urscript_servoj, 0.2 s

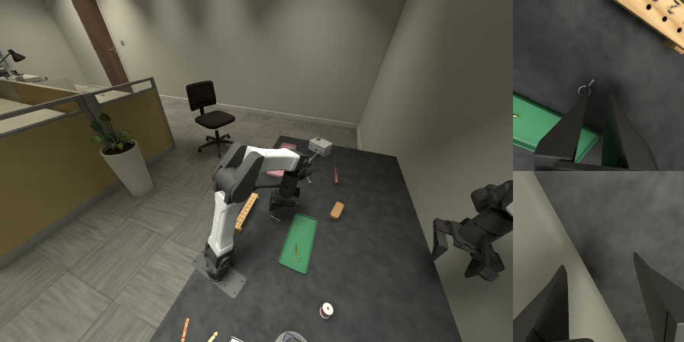R joints 0 26 71 84 88 -1, 399 -296 127, -2 3 -100, -1 100 3, 75. L joints 16 17 97 71 94 -44, 352 258 74, -7 9 -99, 87 48 -1, 22. Camera -88 46 657, 65 42 -63, 54 -84 0
servoj([-0.0035, 0.4550, 1.2425, 1.4598, 1.5375, -0.0127]) # right
rq_move(0) # right
servoj([0.2871, 0.2968, 1.6961, 1.2393, 1.6409, -0.7755]) # left
rq_move(182) # left

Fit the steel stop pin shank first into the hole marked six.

servoj([0.3228, 0.2772, 1.7487, 1.2124, 1.6546, -0.8724]) # left
